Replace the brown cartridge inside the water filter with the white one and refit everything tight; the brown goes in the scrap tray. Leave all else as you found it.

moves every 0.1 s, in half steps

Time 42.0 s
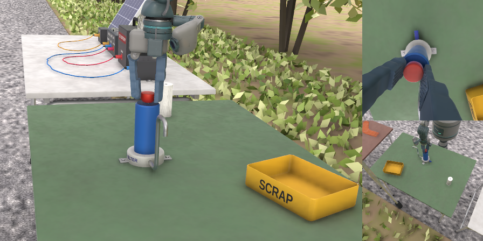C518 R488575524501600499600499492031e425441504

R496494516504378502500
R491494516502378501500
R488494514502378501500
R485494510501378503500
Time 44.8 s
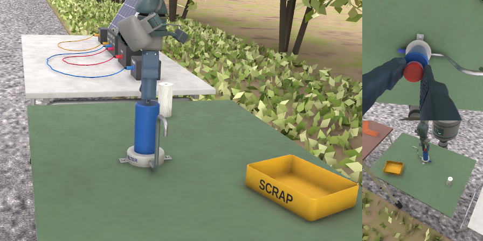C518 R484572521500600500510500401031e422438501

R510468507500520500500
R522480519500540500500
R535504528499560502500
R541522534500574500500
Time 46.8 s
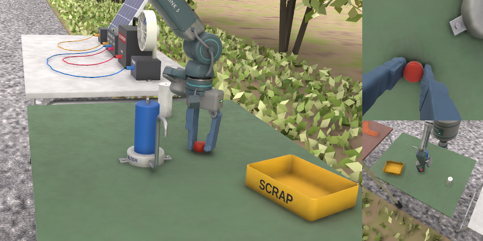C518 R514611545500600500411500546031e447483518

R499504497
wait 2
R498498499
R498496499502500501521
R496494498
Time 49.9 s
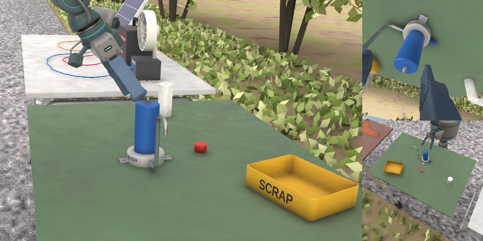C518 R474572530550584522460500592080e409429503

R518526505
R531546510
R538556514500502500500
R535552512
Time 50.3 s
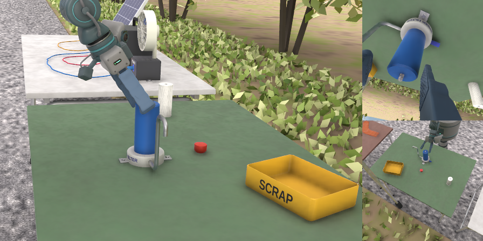C518 R480581532550584521461500592080e419437506

R527538508
R516520500
R510510494
R506502494500502500500
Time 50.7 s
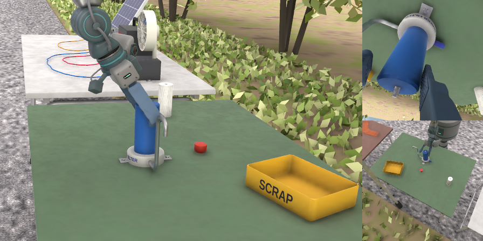C518 R484587533550584521461500592080e424442508

hold
hold
R496498498499500497476
hold
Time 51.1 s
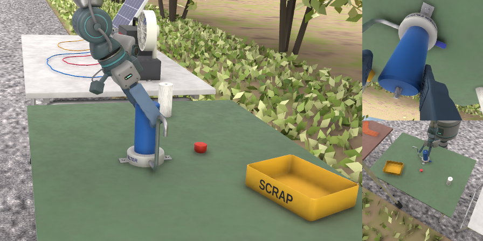C518 R484588533550584521462500592077e425442508

R498498499500500500500
hold
hold
R498498499500500500495
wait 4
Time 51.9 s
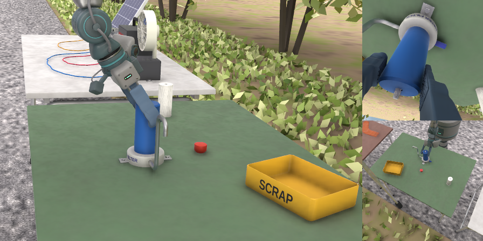C518 R484588533550584520462500592061e425442509

R498480499
R498460499
R498430499
R498412499
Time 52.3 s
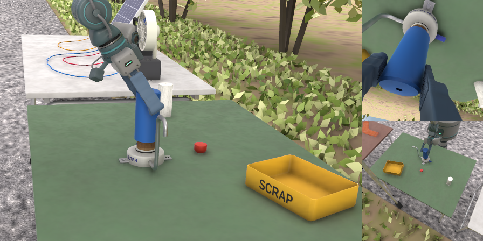C518 R484580533550584521462500592061e419437506

R496402498
R496402498
R498408499
R498418499
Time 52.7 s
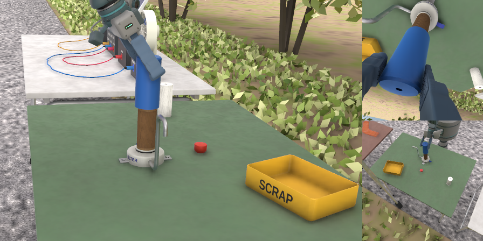C518 R484558533550584520462500592061e404426500

R498438499
R500460500
R500480500
hold
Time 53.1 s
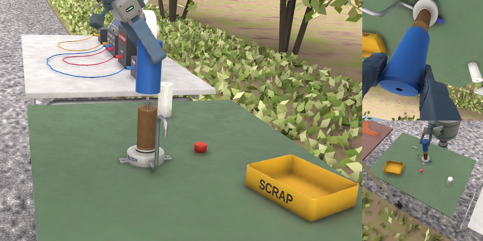C518 R484551533550584521462500592061e398422497

hold
hold
R487498511500496500500
R473502529500492500500
R456512551501486498500
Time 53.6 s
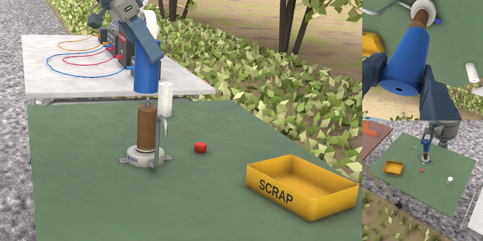C518 R482552536549584522459500591061e397422498

R443524572501482498500
R439542576500480500500
R443558572500480500500
R451576562502484501500
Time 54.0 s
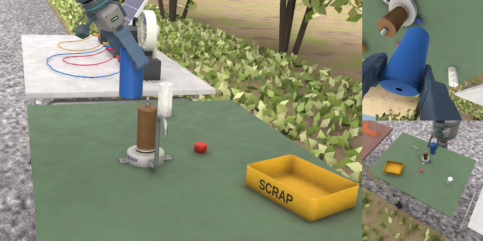C518 R471561550547584528448501585061e399425506

R456584551502486501500
R462590545502486501500
R466590538500488500500
R475586525500492500500
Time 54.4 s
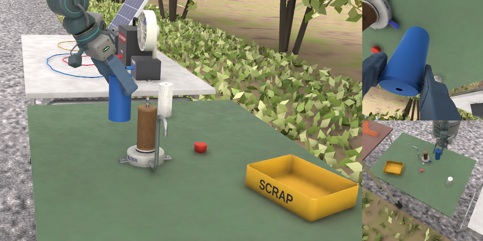C518 R463580560544584533440500580061e409436520

R484576512
R493556505
R496536500
R497520496
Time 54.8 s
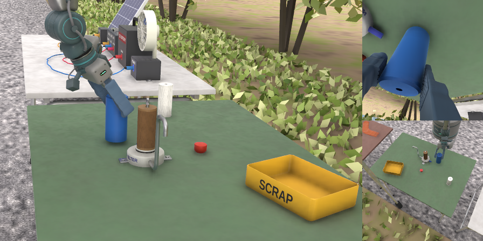C518 R461593563543584533438500579061e417446528

R499512497
R499506497
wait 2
R499502497
R499498497500498500519
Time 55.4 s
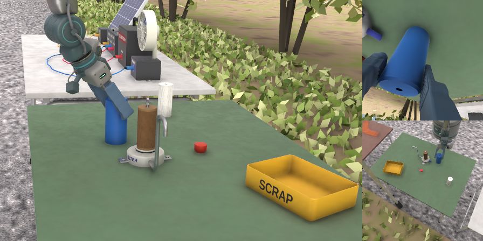C518 R461594563543584533438500579061e417447528

R499496497
R499496497500500500500
hold
R496494498
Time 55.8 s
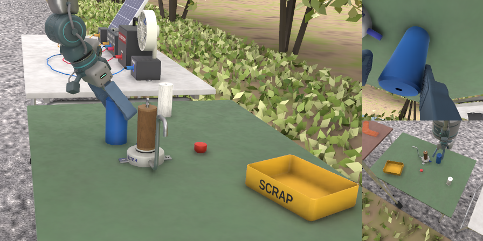C518 R461594562543584533438500578080e417446528

R489486499
R480472496500498500500
R467446482
R464424465500500500486
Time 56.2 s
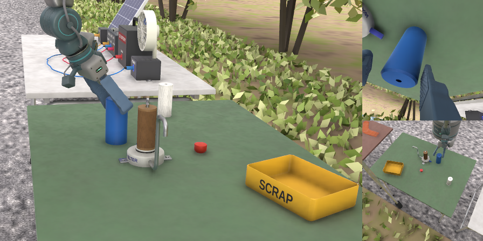C518 R458588561543584534437501578080e413441525

R486424442503508499500
R519440426504516497500
R552460417502522496500
R568476412503526495500
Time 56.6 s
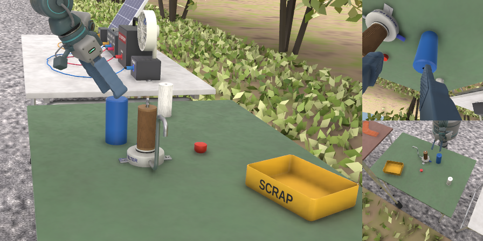C518 R459576550546583532443500582066e407431512

R570488413503526495500
R564496419501524494500
R547500439500518496500
R527504462500512496500
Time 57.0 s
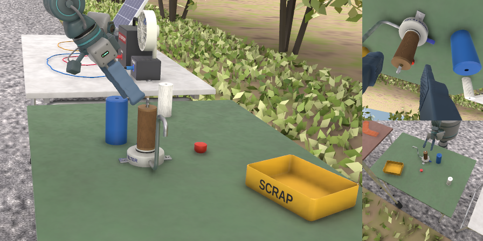C518 R474574532554581525459499591066e412431504

R512502482
hold
hold
hold
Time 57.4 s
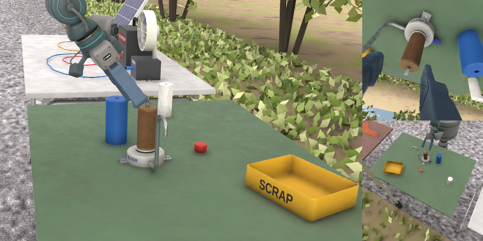C518 R475575529555580523461500592066e414432504

R512514504500502500500
R525532509
R540554515
R548564517
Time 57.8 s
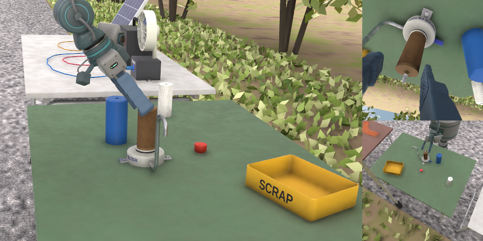C518 R480582531556580523462500593066e420438507

R547560514
R537548511
R523530503501502498500
R514514496
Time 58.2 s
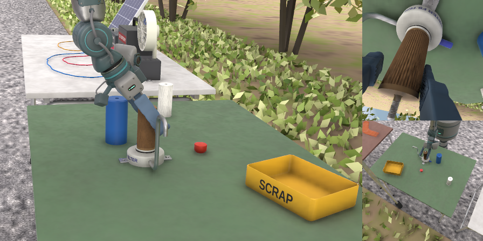C518 R489593534556580523463500593066e430449510

R506502494
hold
hold
R498498499500500500467
hold
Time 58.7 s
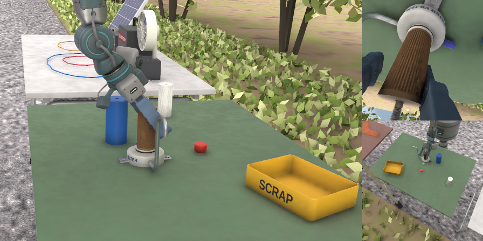C518 R490593533556580522463500593066e431449510

hold
hold
hold
hold
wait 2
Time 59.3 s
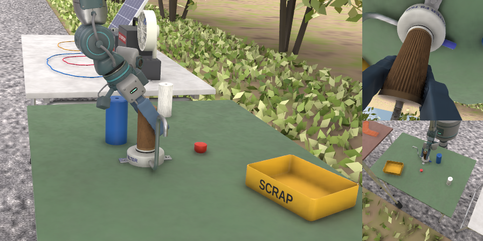C518 R490593533556580522463500593042e431449510

R498482499
R498464499
R499448497
R497444496
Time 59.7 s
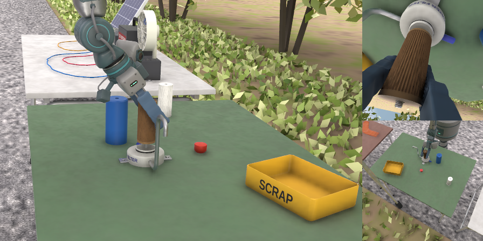C518 R490588533556580523463500593042e427445508

R496440498
R496440498
R496440498
R499442497
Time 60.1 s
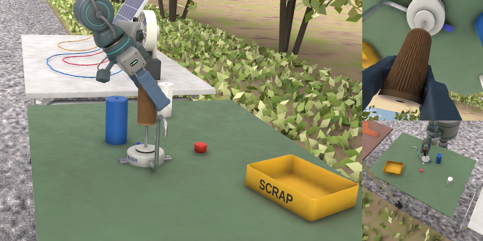C518 R490577533556580523463500593042e419437505

R498442499
R498442499
R496442498
R497444496
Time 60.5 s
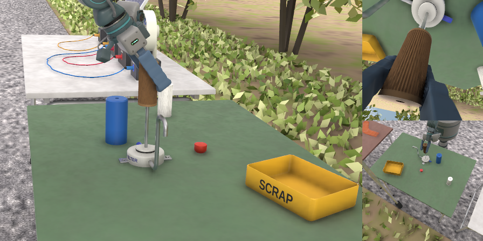C518 R490565533556580523463500593042e411430502

R497452496
R498462499
hold
hold
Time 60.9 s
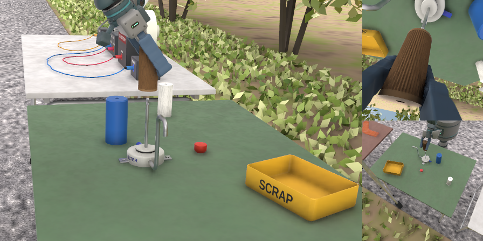C518 R490558533556580522463500593042e405426500

hold
hold
R515500490500504500500
R536506481500506500500
